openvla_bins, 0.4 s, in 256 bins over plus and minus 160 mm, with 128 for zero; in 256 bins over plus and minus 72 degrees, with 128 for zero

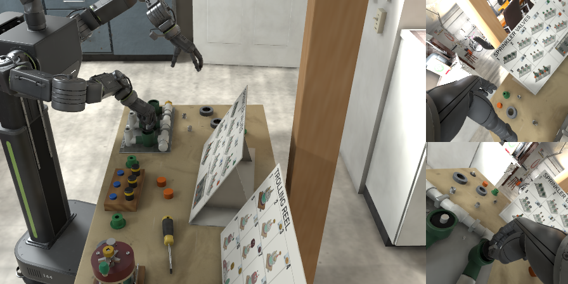R -242 -62 1696, -1 83 56, 100 4 -4, 4, tips 13 31 104, 20 47 106, 5 48 105, -9 36 47, -18 35 42. L -98 -272 1665, -1 83 56, -96 -17 23, 81, tips 13 10 103, 18 -89 104, 3 -90 105, -11 -90 102, -24 -88 86. Base. Camera 995, 1 -83 -56

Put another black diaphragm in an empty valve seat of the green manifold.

128 128 128 128 128 128 0 128 125 130 128 128 128 128 129 129 128 128 128 128 128 128 128 128 128 128 128 128 255 128 128 128 128 128 128 128 128 128 128 128 128 128 128 128 128 128 128
